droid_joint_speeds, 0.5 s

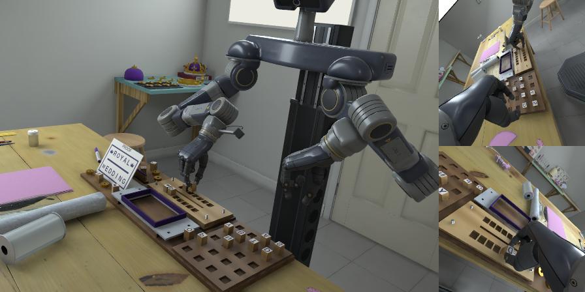R joints 28 51 -88 118 17 -101 73, 407 -42 68, 1 0 -100, 100 0 1, 5, tips 15 32 124, 16 60 125, 7 45 65, -10 42 58, -22 41 53. L joints 74 67 -57 91 99 -103 -55, 415 331 185, 0 0 -100, -31 95 0, 13, tips 15 -27 124, 15 -66 125, 6 -43 74, -10 -40 66, -22 -39 60. Torso joints 488. Base. Camera 1062 742 530, -66 -69 -32, -74 66 10

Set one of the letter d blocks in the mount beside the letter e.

[0.02, -0.03, -0.10, 0.01, -0.14, 0.01, 0.07, 1.00, 0.000, 0.000, 0.000, 0.000, 0.000, 0.000, 0.000, 0.000, 0.000, 0.000, 0.000, 0.000, 0.000, 0.000, 0.000, 0.00, 0.00, 0.00, 0.00, 0.00, 0.00, 0.00, 0.87, 0.000, 0.000, 0.000, 0.000, 0.000, 0.000, 0.000, 0.000, 0.000, 0.000, 0.000, 0.000, 0.000, 0.000, 0.000, 0.000, 0.000, 0.000, 0.000]
